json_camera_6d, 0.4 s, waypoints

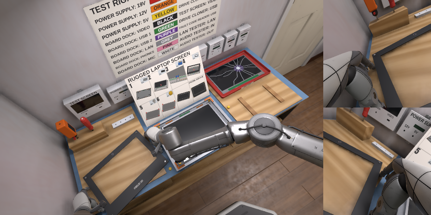R -49 189 959, -1 60 80, -66 -60 45, 73, tips 9 -10 133, 16 111 135, 6 47 80, -11 43 72. L -305 418 848, 19 42 89, 74 53 -41, 75, tips 9 11 133, 16 -112 134, 7 -47 80, -11 -43 71. Base. Camera 1726, -10 -52 -85
{"right": {"position": [-0.049, 0.189, 0.959], "rotation": [-0.754, 0.520, -0.402, -0.657, -0.604, 0.451], "gripper": 0.073, "thumb": [0.009, -0.010, 0.133], "index": [0.016, 0.111, 0.135], "middle": [0.006, 0.047, 0.080], "ring": [-0.011, 0.043, 0.072]}, "left": {"position": [-0.305, 0.418, 0.848], "rotation": [0.647, -0.733, 0.210, 0.738, 0.532, -0.414], "gripper": 0.075, "thumb": [0.009, 0.011, 0.133], "index": [0.016, -0.112, 0.134], "middle": [0.007, -0.047, 0.080], "ring": [-0.011, -0.043, 0.071]}, "base": [0.000, 0.000, 0.000]}

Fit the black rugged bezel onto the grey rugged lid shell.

{"right": {"position": [-0.054, 0.189, 0.951], "rotation": [-0.754, 0.520, -0.402, -0.657, -0.602, 0.454], "gripper": 0.073, "thumb": [0.009, -0.010, 0.133], "index": [0.017, 0.113, 0.135], "middle": [0.006, 0.047, 0.080], "ring": [-0.011, 0.043, 0.072]}, "left": {"position": [-0.303, 0.410, 0.844], "rotation": [0.646, -0.734, 0.209, 0.739, 0.533, -0.413], "gripper": 0.072, "thumb": [0.009, 0.010, 0.133], "index": [0.016, -0.112, 0.134], "middle": [0.006, -0.047, 0.080], "ring": [-0.011, -0.043, 0.072]}, "base": [0.000, 0.000, 0.000]}
